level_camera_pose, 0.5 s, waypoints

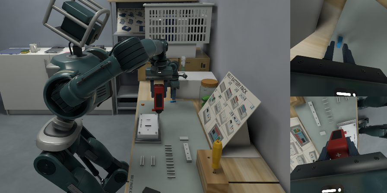R 55 389 962, 1 100 -2, -100 1 3, 42. L 174 600 1435, 0 100 0, 18 0 -98, 24. Base. Camera 643, 0 38 92, 100 1 0
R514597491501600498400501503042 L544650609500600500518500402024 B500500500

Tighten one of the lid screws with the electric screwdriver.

R511600493500600500400500503032
